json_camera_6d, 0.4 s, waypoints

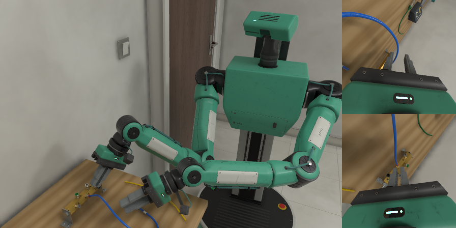R -244 222 900, -53 85 6, -61 -33 -72, 9. L -127 263 792, -89 45 -10, -25 -66 -71, 31. Camera 721, 0 -88 -47
{"right": {"position": [-0.244, 0.222, 0.900], "rotation": [0.595, 0.414, -0.689, -0.608, -0.329, -0.723], "gripper": 0.009}, "left": {"position": [-0.127, 0.263, 0.792], "rotation": [0.384, 0.606, -0.697, -0.248, -0.659, -0.710], "gripper": 0.031}}

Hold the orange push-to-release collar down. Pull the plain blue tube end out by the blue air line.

{"right": {"position": [-0.245, 0.238, 0.900], "rotation": [0.585, 0.417, -0.695, -0.615, -0.330, -0.716], "gripper": 0.009}, "left": {"position": [-0.139, 0.271, 0.793], "rotation": [0.384, 0.606, -0.697, -0.249, -0.659, -0.710], "gripper": 0.031}}
